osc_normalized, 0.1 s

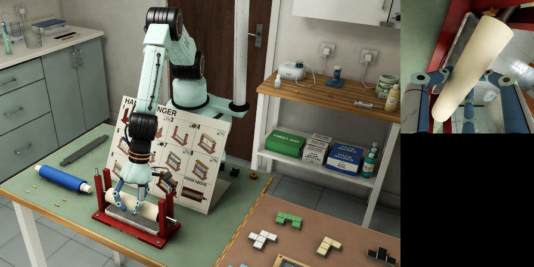R 599 168 69, 31 0 -95, 95 -1 31, 39, tips 0 -35 147, 18 15 144, -18 15 144. Base. Camera 1256 749 816, -76 -41 -50, -48 88 1

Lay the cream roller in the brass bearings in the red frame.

[-0.001, 0.002, -0.021, 0.000, 0.000, 0.000, 0.66, 0.000, 0.000, 0.000, 0.000, 0.000, 0.000, 0.000, 0.000, 0.000, 0.000, 0.000, 0.000]
